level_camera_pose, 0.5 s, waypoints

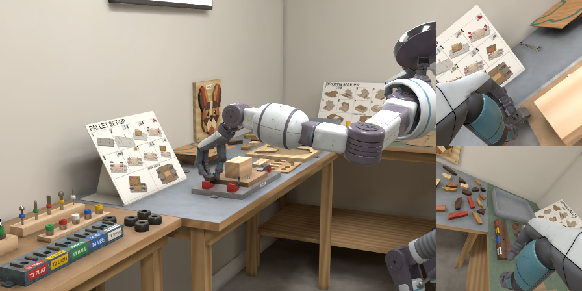R 874 332 2935, 0 100 -1, -57 1 82, 14, tips 22 34 153, 23 82 155, 8 55 93. L -28 490 2092, -1 100 -3, 86 -1 -51, 19, tips 21 -37 153, 34 -78 155, 9 -75 154. Base. Camera 555, 0 18 98, 100 1 0
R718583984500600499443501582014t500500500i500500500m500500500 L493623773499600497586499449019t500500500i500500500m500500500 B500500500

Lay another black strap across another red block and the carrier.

Rt499500500m500500499 L493624773499600497586499449005t502486496i499507498m499507497
